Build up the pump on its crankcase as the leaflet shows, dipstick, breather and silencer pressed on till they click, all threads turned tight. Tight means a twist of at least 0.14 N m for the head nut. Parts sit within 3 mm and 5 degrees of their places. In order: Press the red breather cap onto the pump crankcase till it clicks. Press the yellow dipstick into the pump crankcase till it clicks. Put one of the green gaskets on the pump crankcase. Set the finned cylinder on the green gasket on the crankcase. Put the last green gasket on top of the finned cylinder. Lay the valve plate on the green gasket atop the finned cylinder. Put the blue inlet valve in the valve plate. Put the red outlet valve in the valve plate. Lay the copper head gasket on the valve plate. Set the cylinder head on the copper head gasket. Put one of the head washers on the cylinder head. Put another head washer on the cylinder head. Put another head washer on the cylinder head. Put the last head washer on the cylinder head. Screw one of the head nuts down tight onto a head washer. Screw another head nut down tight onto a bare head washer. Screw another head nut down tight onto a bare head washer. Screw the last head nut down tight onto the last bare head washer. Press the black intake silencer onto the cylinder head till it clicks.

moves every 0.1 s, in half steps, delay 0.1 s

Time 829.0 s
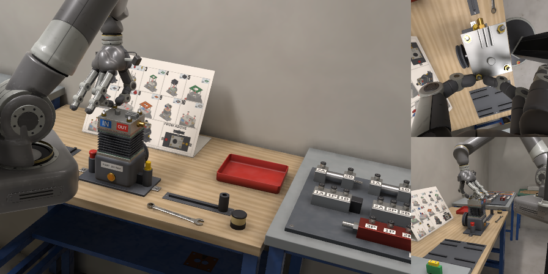C523 R449648649508599485438494422013t500481658i530623659m500517660r470624657e459534573

Rt500504500i500502498m500495500
Rt500505500
Rm500495500
Rt500499500m500495500
Rt500500499m500497498r500499501
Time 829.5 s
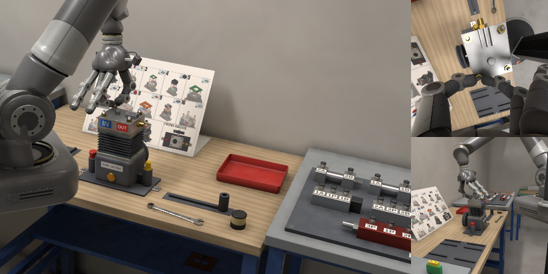C523 R449647650508599485438494422006t500484658i530622660m500513661r470624657e459534573

Rt500503498i500500499m500495496r500496503
Rt500505497i500495504m500493495r500493506
Ri500493506r500492506
R500500500500506500500i500494505m500492496r500492506
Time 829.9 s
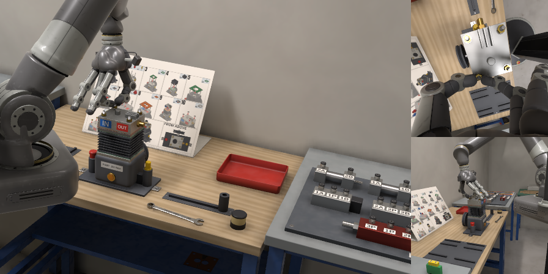C523 R449648649508599485438494422006t500483658i530616665m500513660r470620661e459534573

R500500500503542494500i500495503r500492506e458480506
R498500500507582487500i500495503r500492505e434468508
R498500500508600483500r500492505
R500500502509600485500t500505498i500502499r500492505
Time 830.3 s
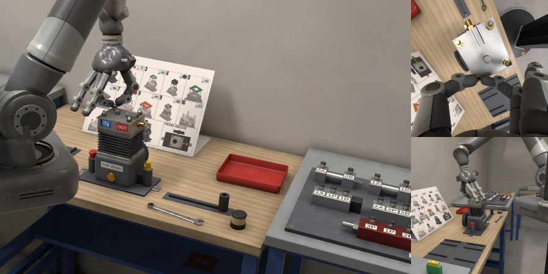C523 R448648649508599485412501453006t500483658i530605672m500512660r470609668e450530574

R500500502509598485500r500493504
R500500500509598485500r500493504
R500500500509598485500r500493504
R500500500509598485500
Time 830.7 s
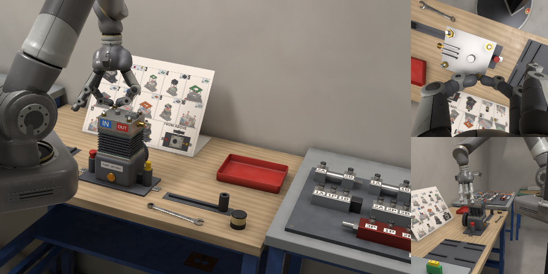C523 R448648650509599485405512527005t500483659i530607671m500512660r470601673e444529575

R500500500509598485500t500506496r500495503
R502500500509596485500
R502500500509596485500
R500500500509598485500
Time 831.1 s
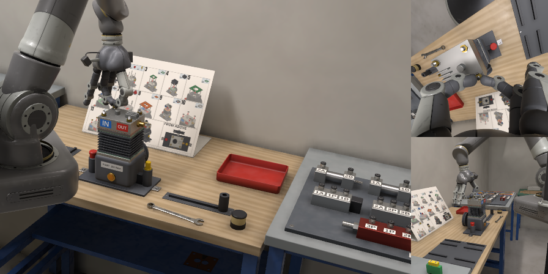C523 R449648650509599485450517585006t500483658i530608671m500512660r470595676e440527576

R500500500509598485500
R500500500509598485500
R500500500509598485500
R500500498509598485500
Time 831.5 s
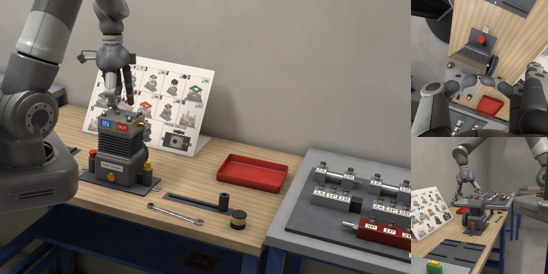C523 R449648650509598485524512596005t500483658i530608671m500512660r470595677e436527577

R500500498509598485500
R500500500509596485500
R500500500509598485500
R500500500509598485500
